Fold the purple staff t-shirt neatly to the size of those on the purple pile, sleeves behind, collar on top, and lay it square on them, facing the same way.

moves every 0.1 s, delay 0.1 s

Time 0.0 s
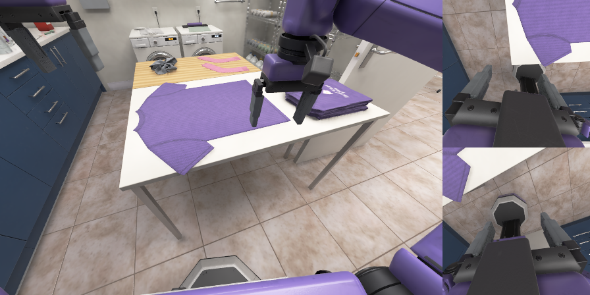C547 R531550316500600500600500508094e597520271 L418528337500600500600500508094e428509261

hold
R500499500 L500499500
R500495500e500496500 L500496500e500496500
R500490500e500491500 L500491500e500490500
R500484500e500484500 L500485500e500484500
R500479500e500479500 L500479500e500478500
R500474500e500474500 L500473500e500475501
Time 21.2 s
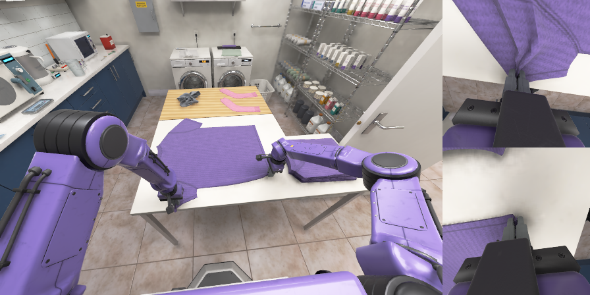C546 R568673360500600500509500400007e602575297 L446673321500600501600500509007e445539292

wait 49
R500501499 L500500498
R500500498 L500499497
R501498498 L500497494
R501496498 L500495493
R501495497 L501494490
R501494497500500500495 L501493489
R500494496 L501494486
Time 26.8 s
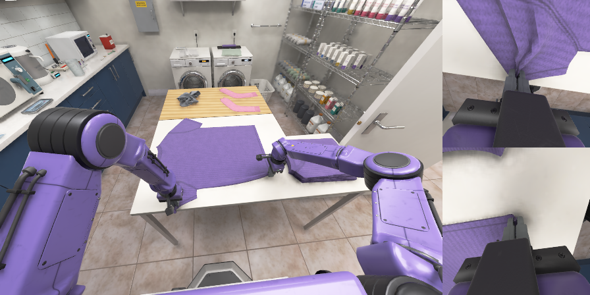C547 R568672359500600500509500400006e603574296 L446672319500600501600500509007e445537291

R500495496 L501493485499500500500
R500495492e509498492 L501494482498500500500
R501496487 L502494479496500500500
R502496480 L502494475495500500500
R503497474 L503494471495500500500
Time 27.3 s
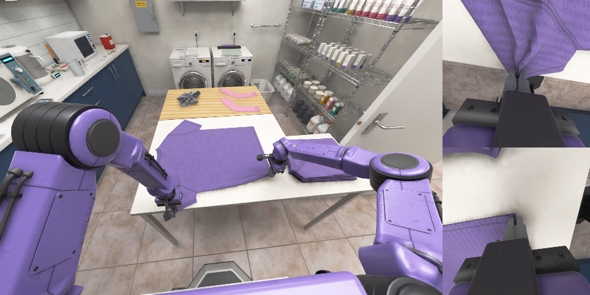C547 R568670356500600500509500400004e605573294 L446669313500600499600500509007e445534288

R503497470 L503495469495500500500
R503498467 L503495468494500499500
R503498468 L503496468494500499500
R503499468 L503496469493500499500
R503499470 L503497470493500500500
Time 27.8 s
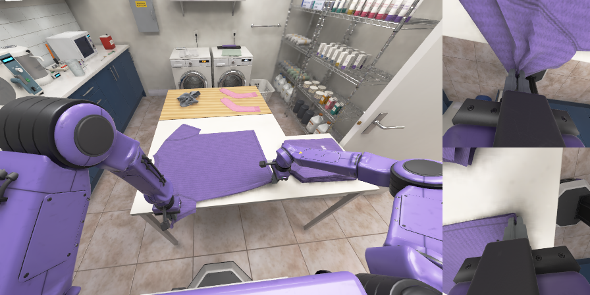C546 R569669345500600500509500400004e612571288 L447667301501600492600500509007e445531286

R503499470 L503498470493500500500
R503499471 L503498470493500500500
R503499471 L502498471494500499500
R502499472 L502497473494500499500
R502500474 L502497474494500499500
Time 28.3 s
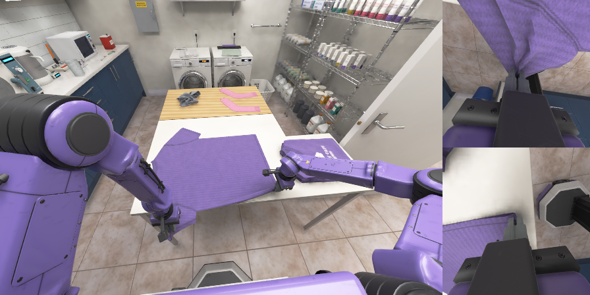C547 R570669334500600500509500400004e618570280 L448666289501599483600500509007e445529285

R502500475 L502498476493500499500
R502500477 L502498477493500499500
R502500479 L502498478493500500500
R502500481 L502498480494500500500
R502500482 L502498482495500500500
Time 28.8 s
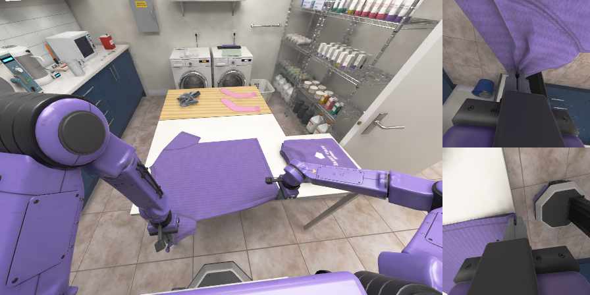C547 R571669324500600500509500400004e622571274 L449665280502597475600500509007e444529285

R502500484 L501498484495500500500
R501500488 L501499488
hold
hold
hold
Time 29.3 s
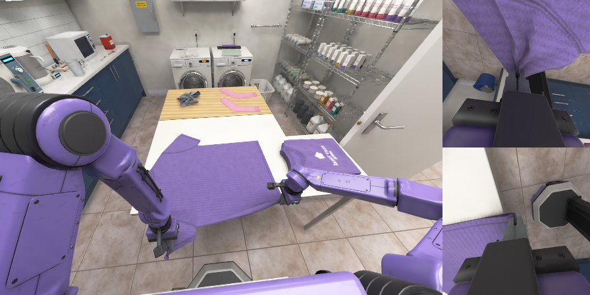C546 R571669319500600500509500400004e625571270 L450665275502595470600500509007e445529285

hold
hold
R500497501 L499494501501500500500
R500495501 L499488501
R500493502 L499483503502500500500
R500492501 L500480503502500500500
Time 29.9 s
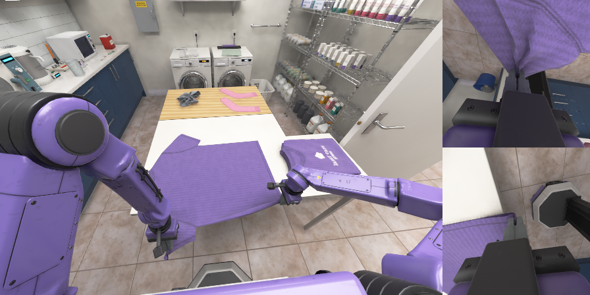C547 R571668319500600500509500400004e625571270 L450664274502595470600500509007e445528284

R500491502 L500479505503500500500
R500491503 L499477507503500500500
R500491504 L499476509503500500500
R500490504 L499475511503500500500
R499490505 L499474512503500500500
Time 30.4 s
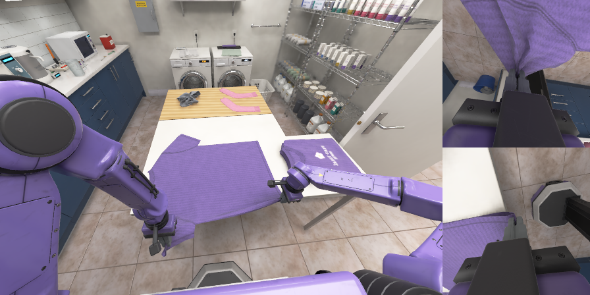C547 R571665320500600500509500400004e625570269 L450655277502596474600500509007e444520277

R499490505 L498472513503500501500e503480473
R499490506499500500500 L498470517504500501500e504480471
R499490507498500500500 L497468521505500501500e504481470
R499490509497500500500 L497467526505500500500
R499490510497500500500 L497467530506500500500
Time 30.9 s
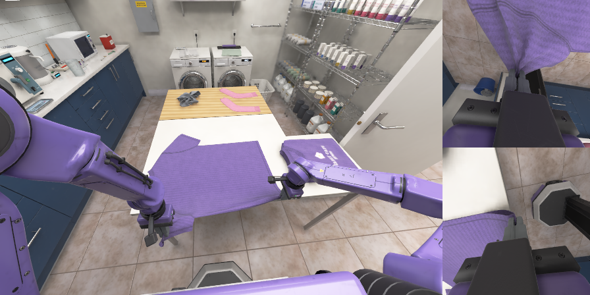C546 R571661322500600499509499400004e625569269 L449644283502598479600500509007e445511266

R499491511497500500500 L496470533505500501500
R499491512497500499500 L496473535505500501500
R499493512495500499500 L496477539505500501500
R499494513494500499500 L496480542
R499495514493500499500 L495484546504500500500
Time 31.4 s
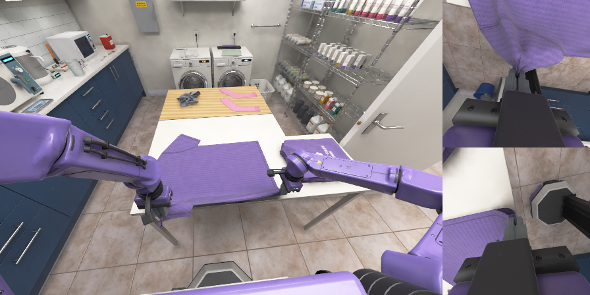C546 R571658326500600495509495401004e622567274 L448633294501599485600500509007e444507259

R498495515493500499500 L495486549
R498496515493500499500 L495489550503500500500
R498497515493500499500 L495492550503500501500
R499499515492500499500 L494498550501500501500
R499501516491500499500 L495505549499500500500
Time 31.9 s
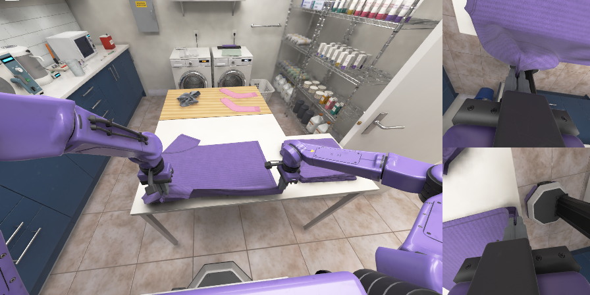C547 R570656332502599485509485402004e617565281 L446627314501599490600500509007e443510264

R498503516490500499500 L495513548497500500500
R498506516490500499500 L494520547496500500500
R498507515490500499500 L495525544495500500500
R499508513490500499500 L495527541495500499500
R499508512490500499500 L496529536495499499500
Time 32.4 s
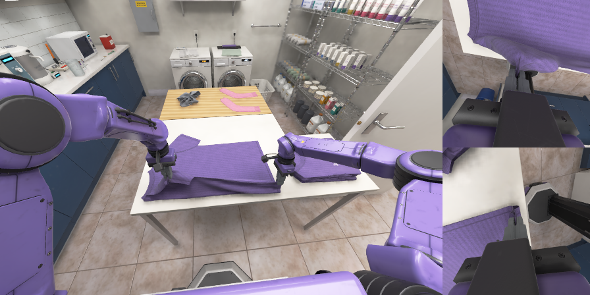C547 R570657338503596472509472404004e609565290 L445632333501599485600500509007e442521278

R499508510491500499500 L497530532496500499500
R499508510492500499500 L497531528496500500500
R498509508492500499500 L497532526495500500500
R499509508493500499500 L497532523495500500500
R499509507493500499500 L498532520495500499500
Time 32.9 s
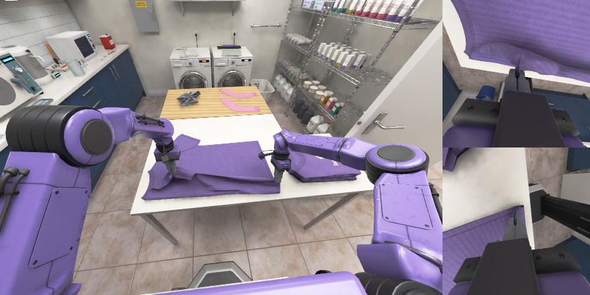C547 R569660342504592461508461408004e600569298 L443643346502598478600500509007e440538291

R500508506493500499500 L498529517496500499500
R499507505493500499500 L498527514496500500500
R499506503494500500500 L499524511497500500500
R499506503494500500500 L499522509497500500500
R500506503494500500500 L500519508497500500500
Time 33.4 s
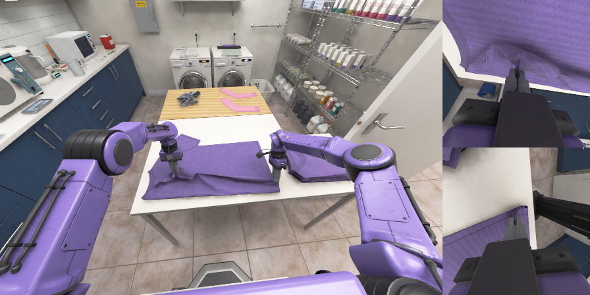C547 R569663344505588452508452413004e592573302 L443655352502596472600500509007e439556298

R500505503495500499500 L499518507
R500505503495500499500 L500516506498500500500
R499504502495500499500 L499515505498500500500
R500504501495500499500 L500513503498500499500
R499504500 L500511502498500500500
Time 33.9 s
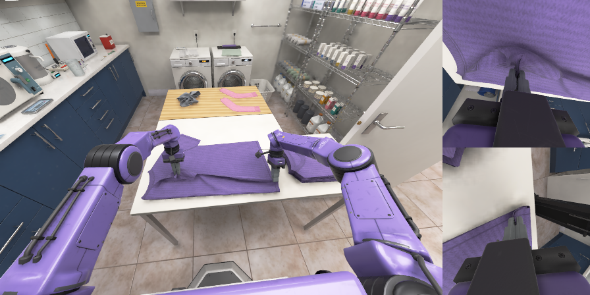C547 R569666346505584446507446416004e585577305 L443662355503595468600500509007e438568300

R500502500497500500500 L500508501498500500500
hold
R500500500
hold
hold
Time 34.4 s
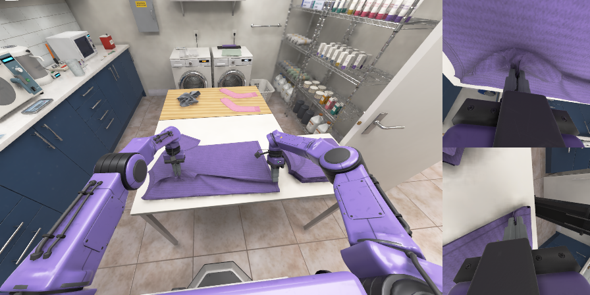C547 R569667346505582443507443418004e582580306 L443665356503594466600500509007e438575300

hold
hold
R500499499 L500494498
R501497499 L500489496
R501496498 L500483494499500500500
R501495497 L501481493
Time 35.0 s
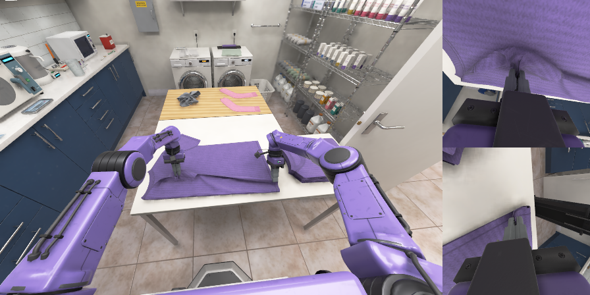C547 R569666346505582443507443418004e582580306 L443663355503594466600500509007e438573300

R500495496 L501479490498500500500
R500494496 L501478488
R500493496 L501476486498500499500
R501493496 L501474485498499499500
R501493495 L502472482496500499500
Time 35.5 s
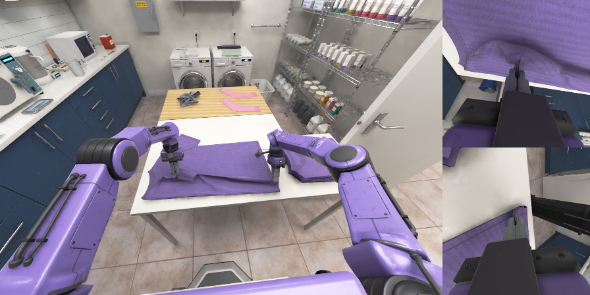C547 R569664344505582443507443418004e584577305 L443655351503593464600500509007e438561299

R501493494 L502469479495500500500
R501492493 L503467475494500500500
R501491492 L503466472494500500500
R501492491 L503469469493500499500
R501493491 L503474468493500499500
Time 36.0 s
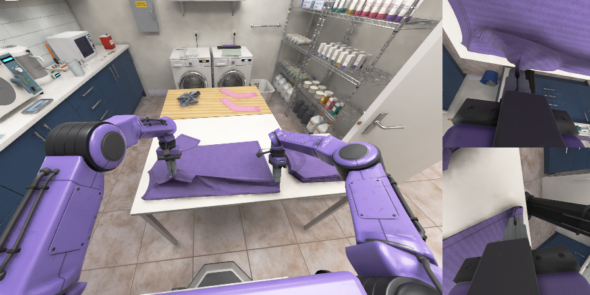C547 R569662342505582443507443418004e588574304 L444644343503591459600500509007e438548296

R500496491 L503483467492500499500
R500499491 L503491467492500499500
R500500492 L503497466491500499500
R501501492 L503499467492500499500
R501501494 L502499472492500499500
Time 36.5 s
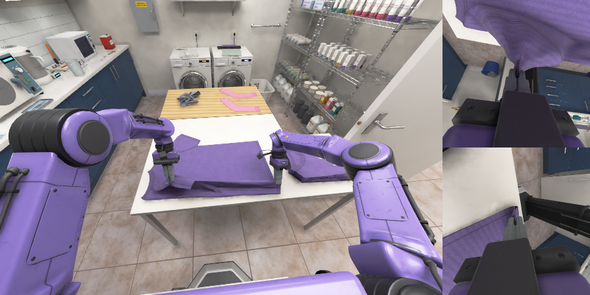C547 R569660339505582443507443418004e591572303 L445637331504587451600500509007e437538292

R501502495 L502499479492500499500
R500503497499500500500 L501502488491500499500
R500504500498500500500 L500505495492500499500
R499505502497500499500 L500509501492500500500
R499505504496500499500 L499511504492500500500
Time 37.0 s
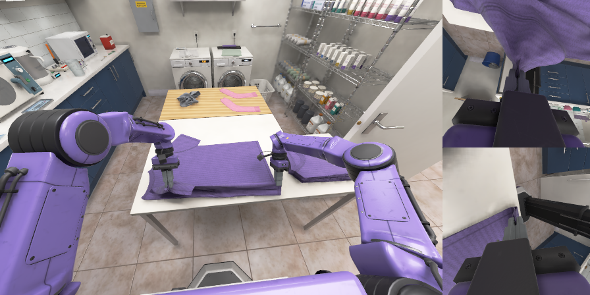C546 R570661337505581442507442419004e592572302 L445638323505580441600500509007e437539292

R499505504 L500512506492500500500
R500506504497500500500 L499512507493500499500
R500505504497500500500 L499511508494500499500
R500505504496500500500 L499510509494500499500
R500505505496499499500 L499510512494500500500
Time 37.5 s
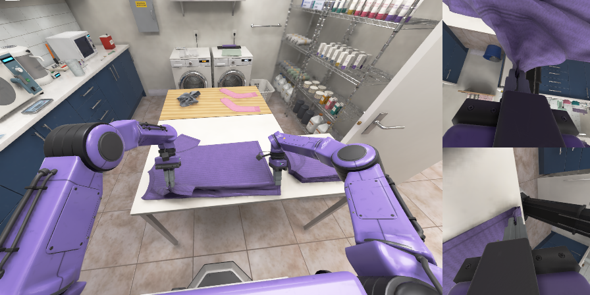C547 R569663339505579438507438422004e588575304 L445642326506574433600500509007e436549296

R500504505496499499500 L498510514495500500500
R499504505 L498509516495500500500
R499504505497500500500 L498508517496500499500
R500503505497500500500 L499507517496499499500
R500503504 L498507516496500500500
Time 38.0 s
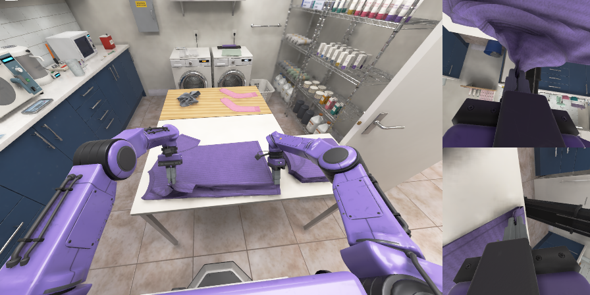C547 R569665341506576435507435425004e582580306 L445646332506569428600500509007e436563299

R500502503 L498505511497500500500
R499501502499500499500
hold
R500500500
hold
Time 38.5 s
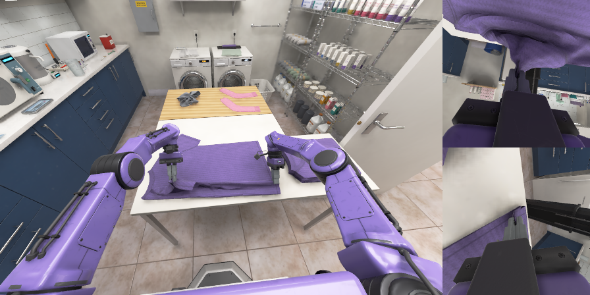C547 R569666342506574433507433426004e578583307 L444647335507567426600500509007e436575300

hold
R500499499501500500500 L501495497502500500500
R500497497503500501500 L501490494504500500500
R501495496505500501500 L500485490506500501500
R501494495506500501500 L500483488507500501500
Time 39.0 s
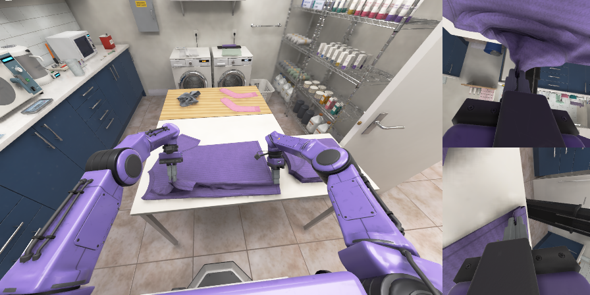C547 R569665342506575435507434425004e579582307 L445646334507568427600500509007e436571300

R501494495506500501500 L500483486507500501500
R500495495506500501500 L500484486507500501500
R500495495507500501500 L500485485507500501500
R500495494507500501500 L500485483508500501500
R500495494508500501500 L500487481508500501500
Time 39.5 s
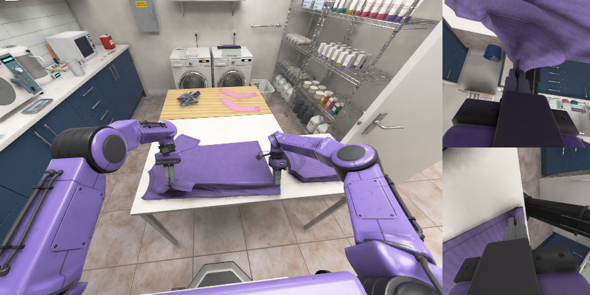C547 R570663340506581441508441419004e588576304 L445640329506575434600500509007e436552297

R500495493508501501500 L500489480508500501500
R501495493508501501500 L500492479508500501500e506464482
R501496493507500501500 L501495478509500501500
R501496493507500501500 L501497476510500501500
R501496492507500501500 L501499473511500501500
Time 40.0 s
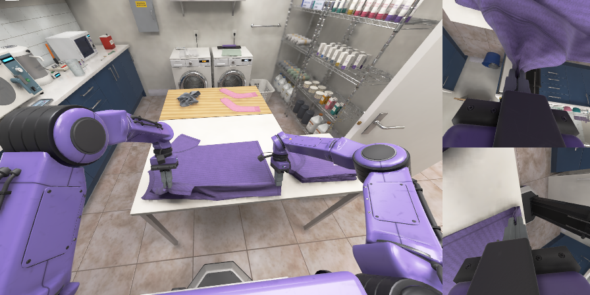C547 R570662337504587450508450414004e597571300 L445636321505582444600500509007e437536290

R501496491508500501500 L500500471511500501500
R500496490508500501500 L500501468511500501500
R500496490508500500500 L501501467511500501500
R500497489508500500500 L501502467511500501500
R501498490508500500500 L502502468511500501500
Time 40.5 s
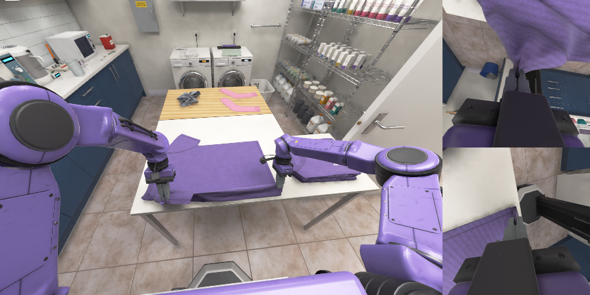C547 R570660334504591459508459409004e604568295 L445637309504590457600500509007e439523281

R501499490507500501500 L501504468510500501500
R501500490506500501500 L502507467508500501500
R501501490505500501500 L502511466506500501500
R501503489505500501500 L503516466505500501500
R501504489505500500500 L503519467504501500500
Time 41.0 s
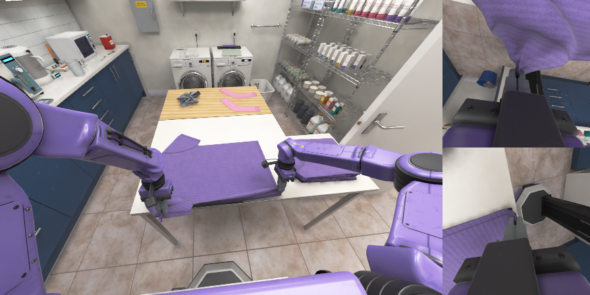C546 R570660330503594467508467406004e610566289 L446639298503594467600500509007e441515272

R501504490504500500500 L503520470504500500500
R501503492504500500500 L502518474504500500500
L501515482
L501511490
R500500500500500500500 L500507500498500500500
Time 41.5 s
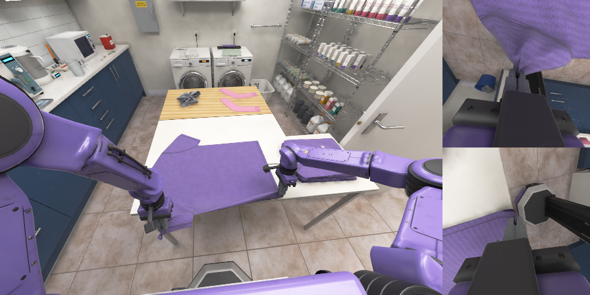C546 R571661327503596473508473404004e614567285 L447646286503596473600500509007e442515272

R499500502498500500500 L499505508496500500500
R499500505497500500500 L498503515495500500500
R499499507496500500500 L498502519494500500500
R499499508496500499500 L498502522494500500500
R499499508496500499500 L498501523494500499500
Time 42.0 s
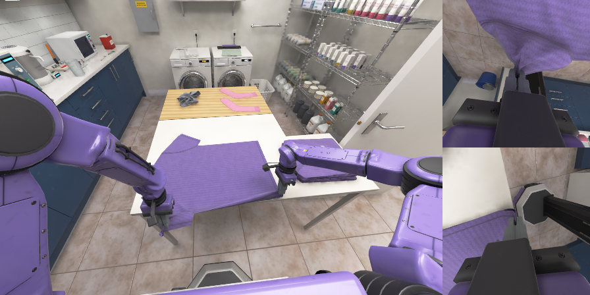C547 R570661328502595470508470405004e613567286 L446648290503595468600500509007e442518275

R499499508495500499500 L497501524493500499500
R500500509494500499500 L497500524493500499500
R499500509492500499500 L497499525491500499500
R499501509491500499500 L497498526491500499500
R499501510491500499500 L497498527490500499500
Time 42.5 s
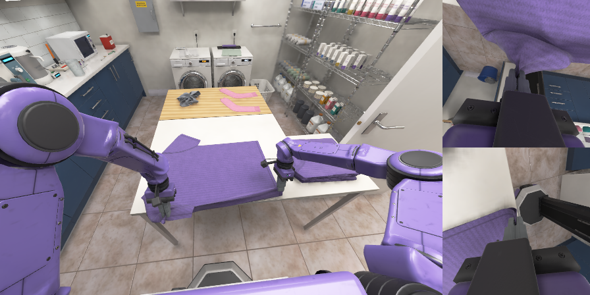C546 R570661331504592462508462408004e608567291 L446648300504591458600500509007e440524282

R499502510491500499500 L497498528490500499500
R499502510491500499500 L497498528490500499500
R499502510491500499500 L497498527491500499500
R499502509492500499500 L497499526491500500500
R499502509492500499500 L497499525491500500500
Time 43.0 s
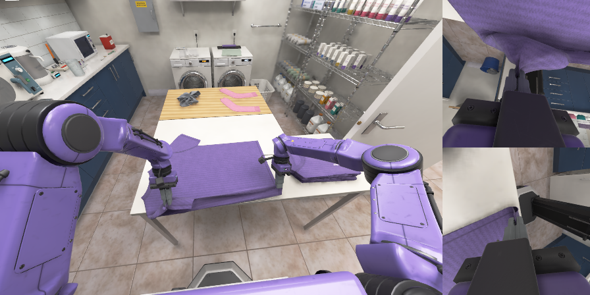C547 R570662335505587452507451413004e600569298 L445647309505585447600500509007e438533289

R499502508493500499500 L497501524491500500500
R499503508493500499500 L497502523491500499500
R499503507493500500500 L497503523492500499500
R499504507493500500500 L497504522492500499500
R499504507494500499500 L498504521493500499500
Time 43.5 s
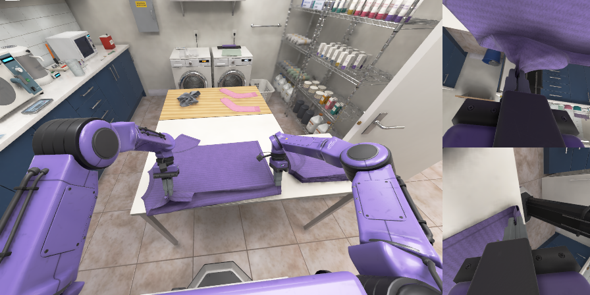C547 R569663338505581442507442419004e591573303 L444648320506577437600500509007e436545295

R500504506494499499500 L498505520493500499500
R500504506494499499500 L498506519493500499500
R500504506495500499500 L498506518493500499500
R499504506495500499500 L499506517493500500500
R499504505496500500500 L499506515494500500500
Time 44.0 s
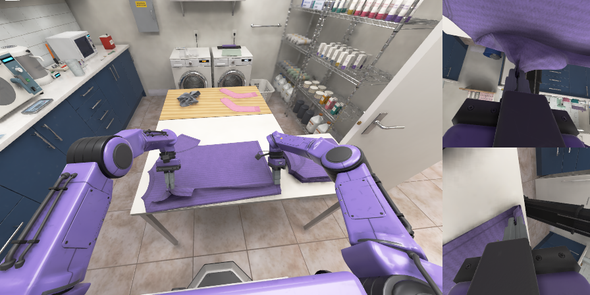C547 R569665341506577436507436424004e583578306 L443650328507570429600500509007e435560299

R499503503497500500500 L499504511
R499502501498500500500
R500501500
hold
hold
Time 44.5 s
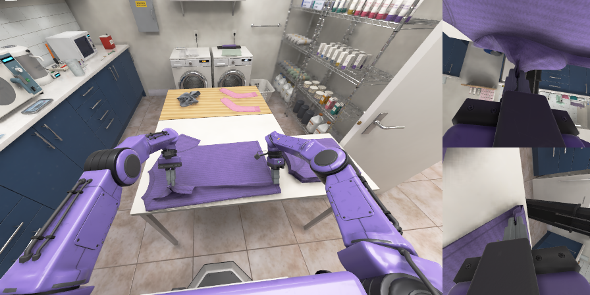C547 R569666342506574433507433426004e578582307 L443651331507567426600500509007e435571300

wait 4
L500500500
L499502503501500500500
L499504507503500500500
L499506510504500500500
L499508512506500500500
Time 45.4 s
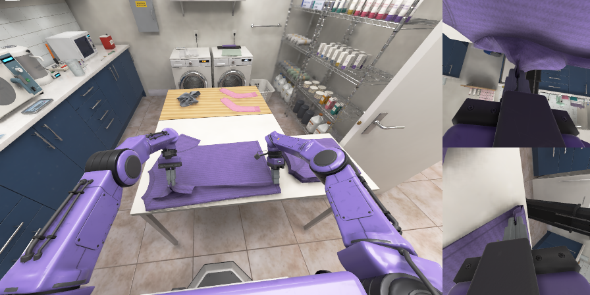C547 R569666342506574433507433426004e577583307 L443652333507568427600500509007e435572300

L499509513506500501500
L498510514507500501500
L498510515508500501500
L498511515508500501500
L498511514509500501500
